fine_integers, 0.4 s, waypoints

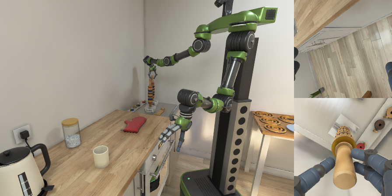R 378 -817 1208, 0 0 -100, 100 6 0, 23, tips 0 -20 144, 12 20 146, -12 20 146. L 583 463 1096, 61 29 -74, -66 -32 -68, 126, tips 0 75 145, 12 -74 147, -12 -74 147. Base. Camera 816 1083 1513, -18 -94 -28, -98 19 -1
37784,-81658,120793,21550,22820,-25,2311,0,-2036,14403,1151,2007,14588,-1152,1963,14599,58300,46312,109574,-20880,13088,-5124,12610,0,7517,14543,1151,-7408,14653,-1151,-7409,14653,0,0,0

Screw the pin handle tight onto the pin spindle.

37825,-81827,120847,17918,25792,-18,2228,0,-1960,14388,1152,1961,14574,-1151,1881,14577,58307,46292,109558,-20887,13090,-5121,12610,0,7520,14542,1151,-7410,14652,-1152,-7410,14652,-2,3,0
